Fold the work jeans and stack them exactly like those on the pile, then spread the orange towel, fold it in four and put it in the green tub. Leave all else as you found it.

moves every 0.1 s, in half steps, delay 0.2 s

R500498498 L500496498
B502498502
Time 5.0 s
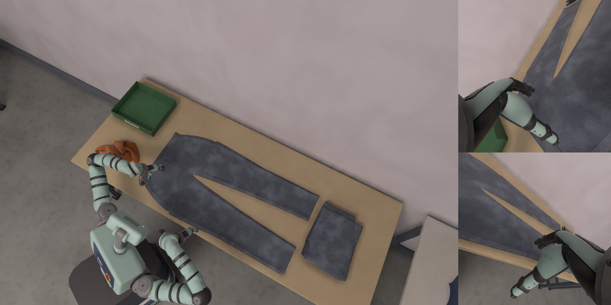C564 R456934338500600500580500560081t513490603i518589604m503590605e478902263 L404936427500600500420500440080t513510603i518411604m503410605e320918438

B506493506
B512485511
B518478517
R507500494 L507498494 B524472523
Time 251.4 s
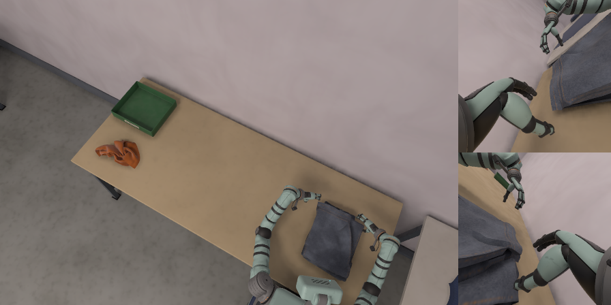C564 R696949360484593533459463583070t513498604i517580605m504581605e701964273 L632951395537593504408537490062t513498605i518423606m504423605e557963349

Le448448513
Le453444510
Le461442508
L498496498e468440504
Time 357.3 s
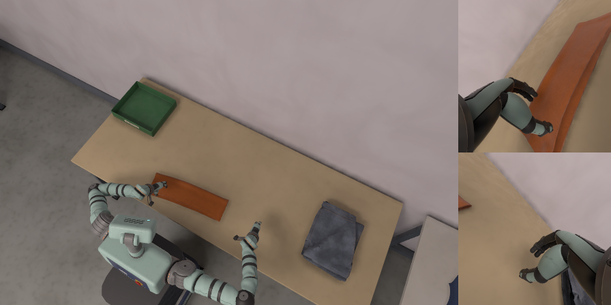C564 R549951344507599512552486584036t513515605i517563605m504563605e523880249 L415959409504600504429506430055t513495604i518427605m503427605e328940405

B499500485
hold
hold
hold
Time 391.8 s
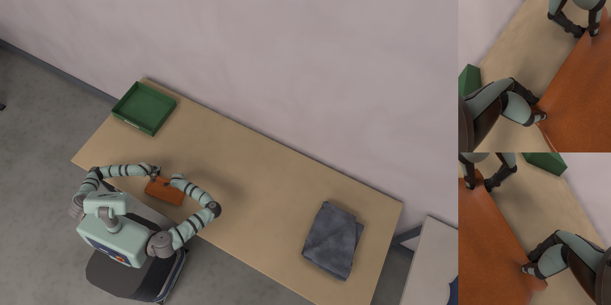C564 R435978429498598479510521597004t514523605i518539605m503539605e489913367 L396978442489598482447479418003t513475605i518459605m503459606e315943428

R499462496 L497464496
R499464496 L497464496
R499466496 L499466496
R499468496 L499468496
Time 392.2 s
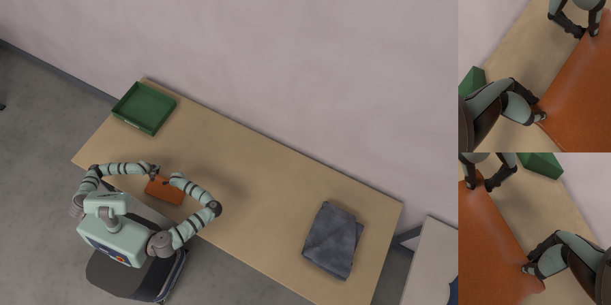C564 R435971429498598480510521597003t514523605i518539605m503538605e490908367 L396971441489598483447479418003t513475605i518459605m503459606e315939431

R500474498 L498474498
R500482498 L500482498
R500488498 L500488498
hold
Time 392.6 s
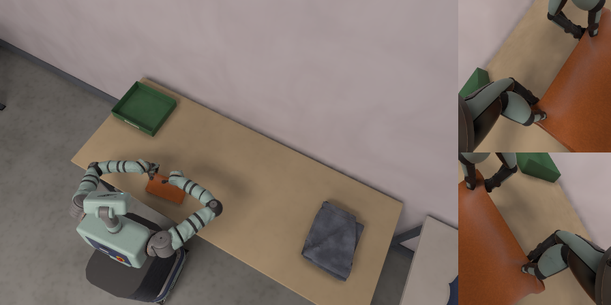C564 R435966428498598479510521597003t514523605i518539605m503538605e490905367 L396966441489598483447480418003t513475605i518459605m503459606e316936432

hold
R500494498 L498496498
R500486500 L500488500
R500476502502500500500 L500476502502500500500
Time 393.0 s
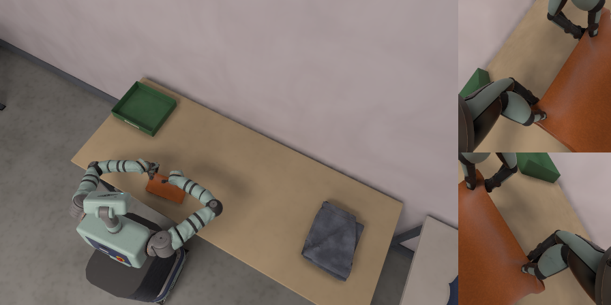C564 R435965428498598479510521597003t514523605i518539605m503538605e490904367 L396965441489598483447479418003t513475605i518459605m503459606e316936433

R501464504504500499500 L503462505504500499500
R504452507504500497500 L504452509504500499500
R505444513505500497500 L507444513504502497500
R506442517506502499500 L510440518505502497500e515472511
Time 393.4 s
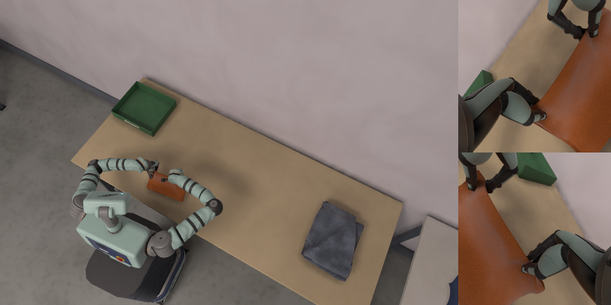C564 R436958430499598481510519598003t514523605i518539605m503538605e490900367 L397958443489598485447481417003t513475605i518459605m503459606e317931435

R509440523506502499500 L511440524506502499500e518474510
R512442526505502497500 L512444528506502499500
R514446530505502497500t503536484 L515446532506502499500
R517446533506502499500 L518446537505502497500
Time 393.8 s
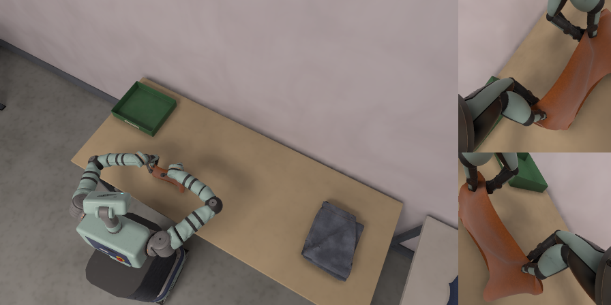C564 R438946435500599486512514598003t514523605i518539605m503538605e490893367 L399946448491599489445486418003t513475605i518459605m503459606e320924438

R518448537506502499500 L521448541505502497500
R521452541505504497500 L521452545508502498500
R521458545507504496500 L522460547508502498500
R521466543508502498500 L522466547505502497500
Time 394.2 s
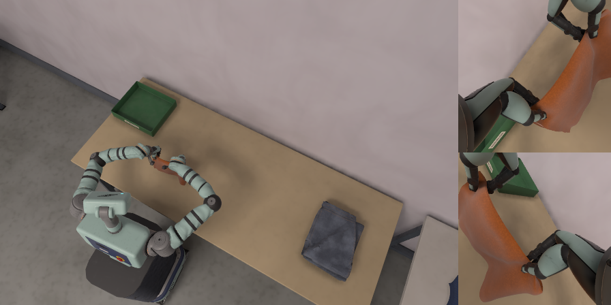C564 R442935444501599489514510598003t514523605i518540605m503539606e488889369 L404935458491599493444490418003t513475605i518459605m503459606e326917440

R521472543508502498500 L522470547507504496500m502514492
R521474545507504496500 L522474549507504496500e532500497
R522476547507504496500 L523478550507502496500
R522480549507504496500 L523482552509502496500
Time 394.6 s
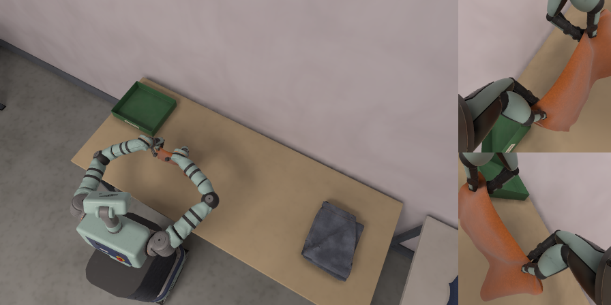C564 R447929455502600494516505599003t514523605i518540605m503539606e484888373 L409929470493600497441494419003t513474605i518459605m503459607e332915440

R523482550507504496500 L525482554509504496500
R523484550507502496500 L525484554507504496500
R522486547507502496500 L523488550507502496500
R521490541507502496500 L519492543507502496500
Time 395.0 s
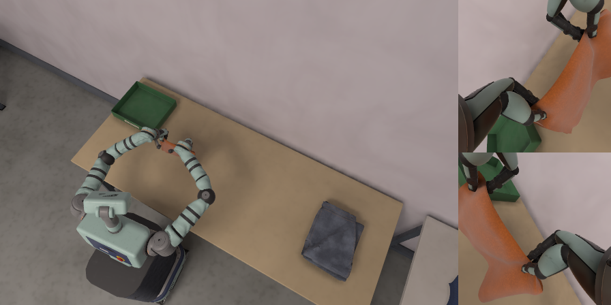C564 R452925467504600498518501598003t514523605i518540605m503539606e479889378 L415925482495600502439498420003t513474605i518459605m503459607e339911439

R514494530506502499500 L515494534
R510496520504502499500 L509496523506500499500
L504496509
R500498500
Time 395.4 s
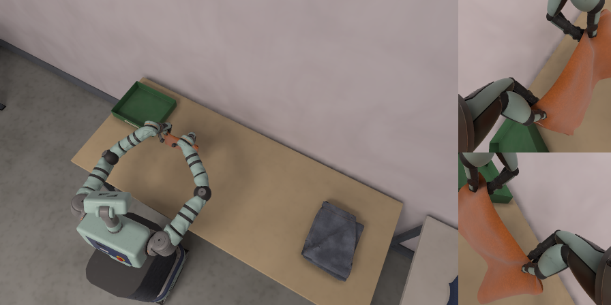C564 R456925475505600501520498598003t514523605i518540605m503539606e475890381 L419924491496600505439502421003t513474605i518459605m503459607e344908439

hold
R497496496502500500500
hold
hold
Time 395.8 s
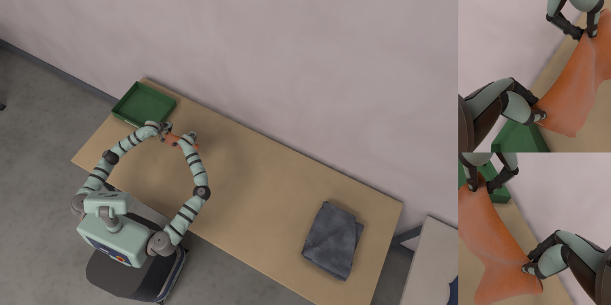C564 R456925475505600502520497598003t514523605i518540605m503539606e475890381 L419924491496600506439503421003t513474605i518459605m503459607e345908439

hold
hold
hold
hold
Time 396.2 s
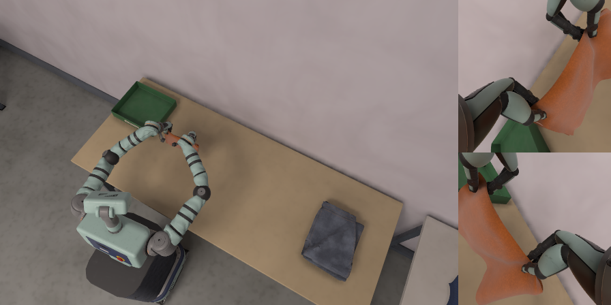C564 R456925475505600502520497598003t514523605i518540605m503539606e475890381 L419925491496600506439503421003t513474605i518459605m503459607e345908439

hold
hold
hold
hold
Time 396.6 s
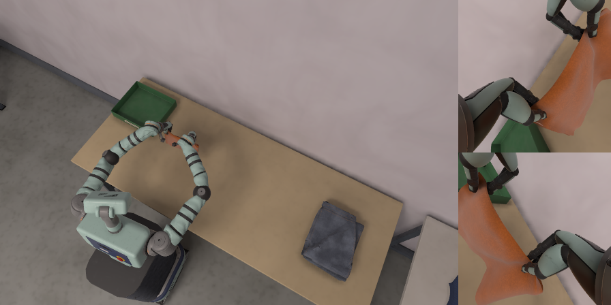C564 R456925475505600502520497598003t514523605i518540605m503539606e475890381 L419925491496600506439503421003t513474605i518459605m503459607e345908439

hold
hold
hold
hold
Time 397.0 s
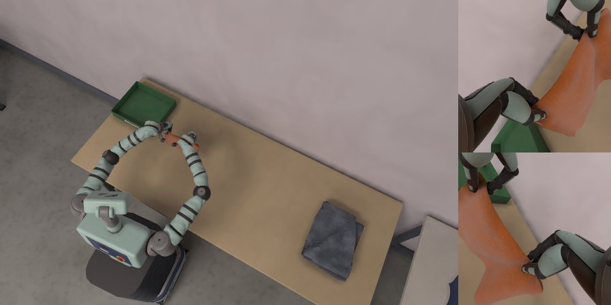C564 R456925475505600502520497598003t514523605i518540605m503539606e475890381 L419925491496600506439503421003t513474605i518459605m503459607e345908439

hold
hold
hold
hold
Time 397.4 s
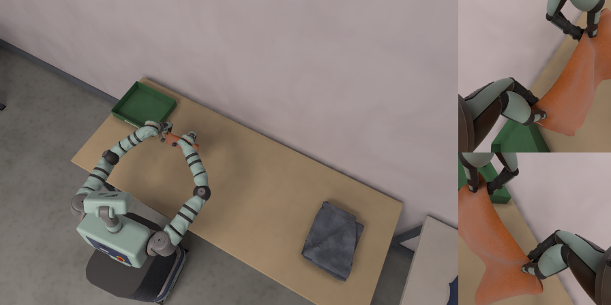C564 R456925475505600502520497598003t514523605i518540605m503539606e475890381 L419925491496600506439503421003t513474605i518459605m503459607e345908439

B500503500
B501509499
B503517498
B504526497
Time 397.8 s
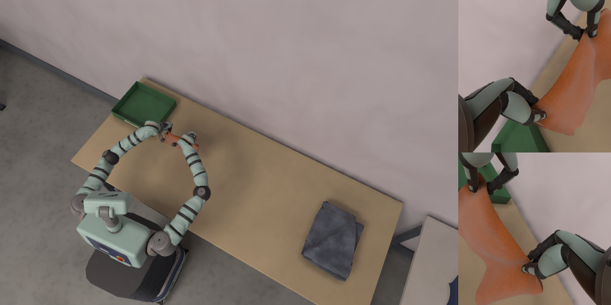C564 R455925475505600502520497598003t514523605i518540605m503539606e473890382 L419924492496600506439503421003t513474605i518459605m503459607e343908439

B505534496
B507541495
R496496499 L494496499 B508547494
B508553494
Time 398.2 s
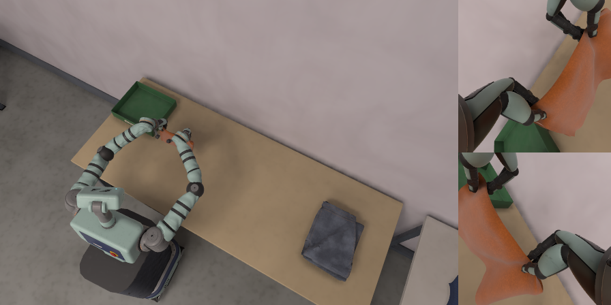C564 R444924483505600502521497598003t514523605i518540605m503539606e461890389 L408924499496600506438503422003t513474605i518459605m503459607e332908448

B509558493
B510561493
B510565493
B510567492
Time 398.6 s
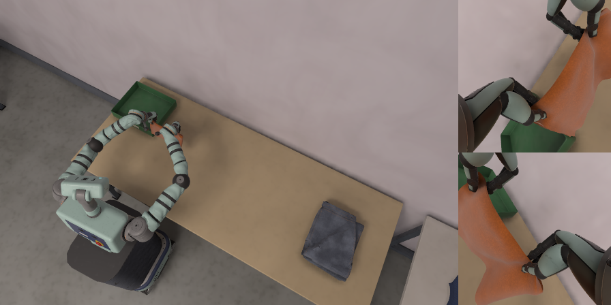C564 R426924495505600502523497597003t514523605i518540605m503539606e441890401 L390924512497600506436503423003t513474605i518459605m503459607e313908462

B511568491
B511568492
B511567492
B510564493
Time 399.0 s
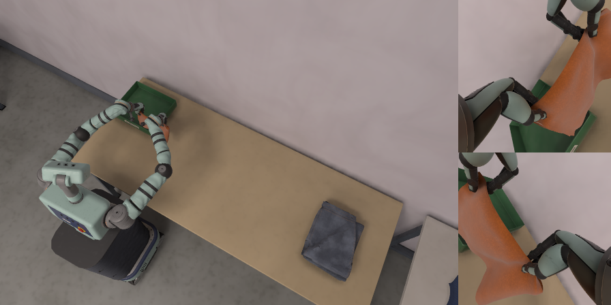C564 R405925510506600502525497597003t514523605i518540605m503539606e418890415 L369924528497600506434503425003t513474605i518459605m503459607e291908480

B509561493
B509557493
B509552494
B507547495
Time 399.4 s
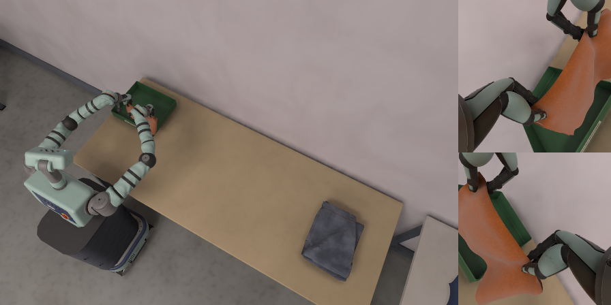C564 R385924524506600502528497596003t513523605i518540605m503539606e396890429 L349925543497600506432503426003t513474605i518459605m503459607e271908497

B506540495
B505532496
B504525497
B503517498
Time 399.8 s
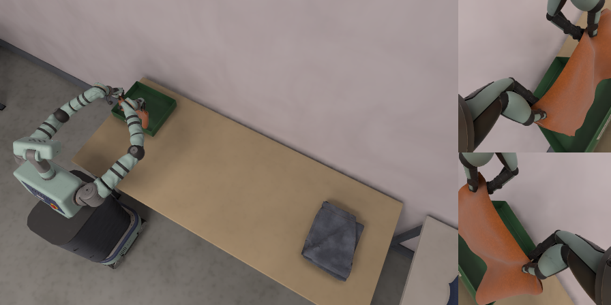C564 R372925534506600501529497596003t513523605i518540605m503539606e383890438 L337925554497600506431503427003t513474605i518459605m503459607e259908508

B501508499
hold
hold
hold
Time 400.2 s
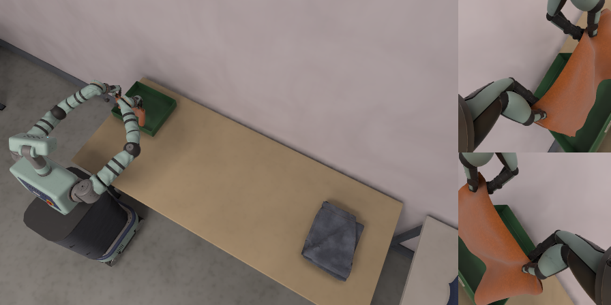C564 R370925537506600501529497596003t513523605i518540605m503539606e379890441 L334925556497600506431503428003t513474605i518459605m503459607e255908511

hold
hold
hold
hold
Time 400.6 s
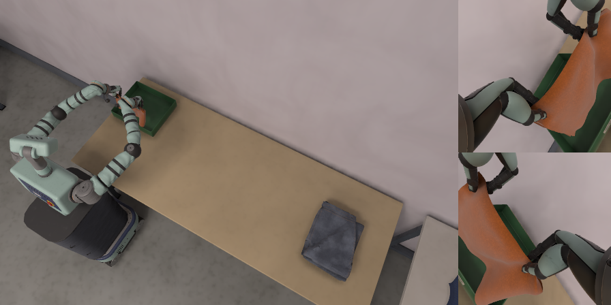C564 R370925536506600502529497596003t513523605i518540605m503539606e379890441 L335925556497600507431503427003t513474605i518459605m503459607e255908511

hold
hold
hold
hold
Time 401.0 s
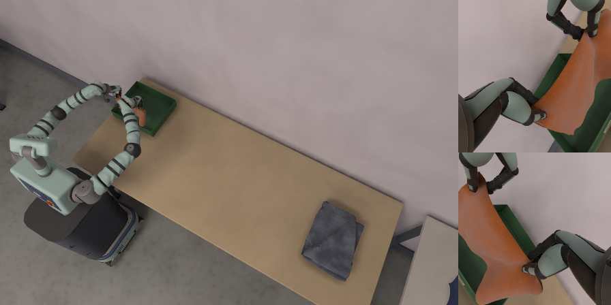C564 R370925536506600502529497596003t513523605i518540605m503539606e379890441 L335924556497600507431503428003t513474605i518459605m503459607e255908511

R497494496 L497494496
Re499508506 Le507504503
Re502512508 Le507510505
R500496498e502514508 Le507512507
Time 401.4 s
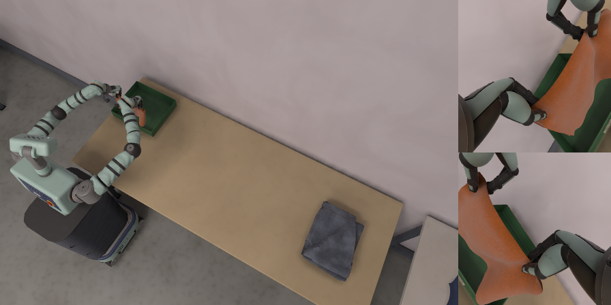C564 R370924536506600502529497596003t513523605i518540605m503539606e379890441 L335924556497600507431503428003t513474605i518459605m503459607e255909511

Re502512508 L500492498e508510509
Re504516507 Le508514511
Re504520509 Le510518510
R499492496e504520509 L497492496e511520512
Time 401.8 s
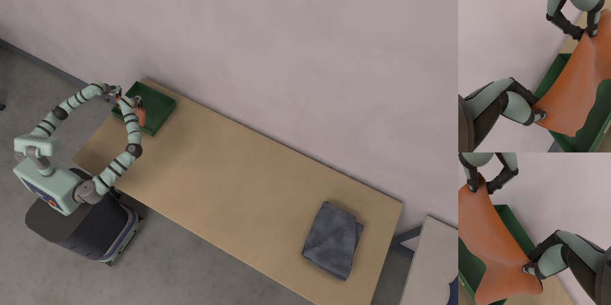C564 R370925536506600502529497596003t513523605i518540605m503539606e381893442 L335924556497600507431503427003t513474605i518459605m503459607e256912513

R499492496e506522511 Le511520514
Re505524513 Le513522516
Re505526513 Le513522516
Re505528513 Le515522515
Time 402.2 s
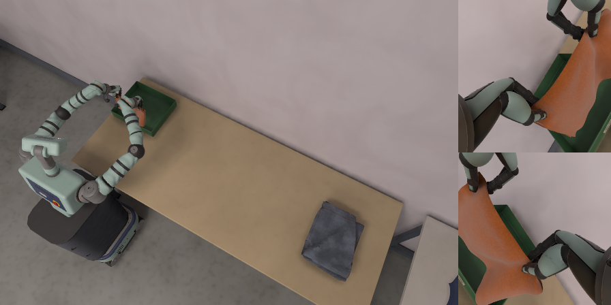C564 R370924536506600502529497596003t513523605i518540605m503539606e383897443 L335924556497600506431503427003t513474605i518459605m503459607e258917517

Re505526515 Le515522515
Re503528516 Le517522515
Re503530516 Le517522513
Re501526516 Le517520513
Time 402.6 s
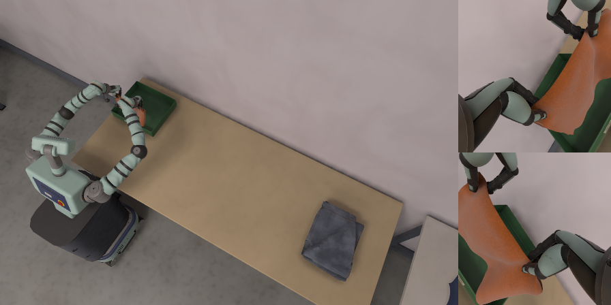C564 R370924536506600502529497596003t513523605i518540605m503539606e385903446 L335924556497600507431503427003t513474605i518459605m503459607e260922520

Re501528516 Le517520513
Re502530518 Le517520513
Re500530518 Le519520512
Re500532520 Le519522512
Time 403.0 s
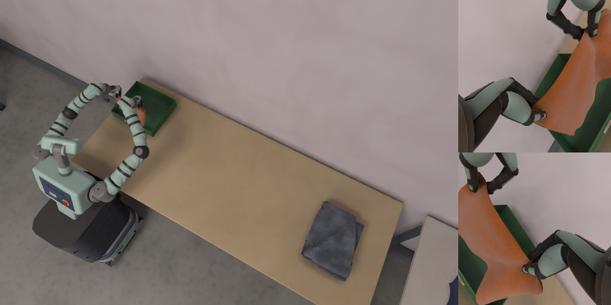C564 R370924536505600502529497596003t513523605i518540605m503539606e386909448 L335924556497600507431503428003t513474605i518459605m503459607e263927524

Re498532521 Le520522510
R497496496e498532519 L497496496e518520509
Re496530519 Le516518509
R499498496e494530520 Le518518507
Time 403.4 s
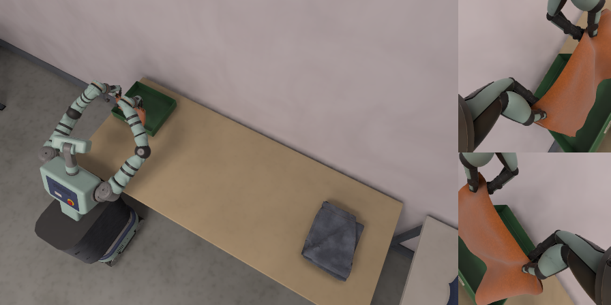C564 R370924536505600502529497596003t513523605i518540605m503539606e386915452 L335924556497600507431503428003t513474605i518459605m503459607e267931526

Re494526520 L498498498e517518505
Re495520515 L498498498e513514503
R497498496e495518513 Le511512502
R497500496e497516513 Le511512502
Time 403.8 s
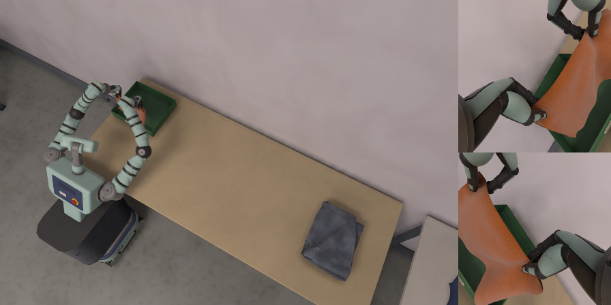C564 R370924536505600502529497596003t513523605i518540605m503539606e385919454 L335924556497600507431503428003t513474605i518459605m503459607e269933528

Re496516511 L499502496e509512502
L500502498e504510501
Le506508501
hold
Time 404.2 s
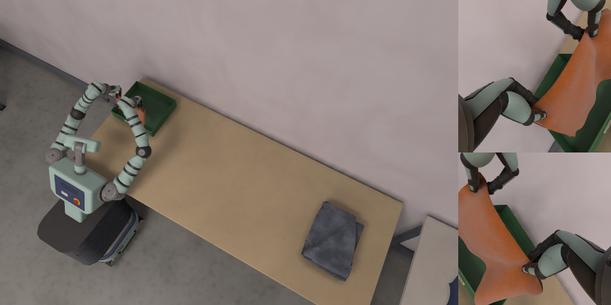C564 R370925536506600502529497596003t513523605i518540605m503539606e385921455 L335925556497600507431503428003t513474605i518459605m503459607e270934528

hold
hold
hold
hold
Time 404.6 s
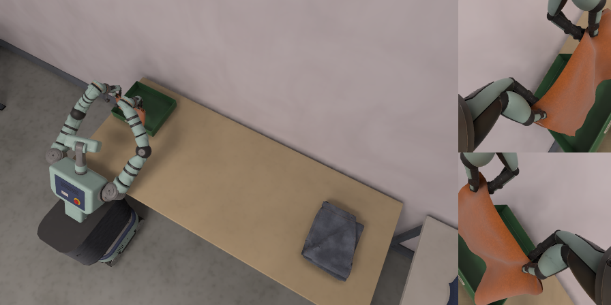C564 R370924536506600502529497596003t513523605i518540605m503539606e385921455 L335924556497600507431503428003t513474605i518459605m503459607e270934528

hold
hold
hold
hold
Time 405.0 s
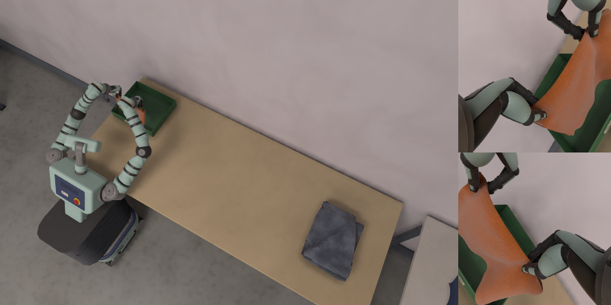C564 R370924536506600502529497596003t513523605i518540605m503539606e385921455 L335924556497600507431503428003t513474605i518459605m503459607e270934528

hold
hold
hold
hold
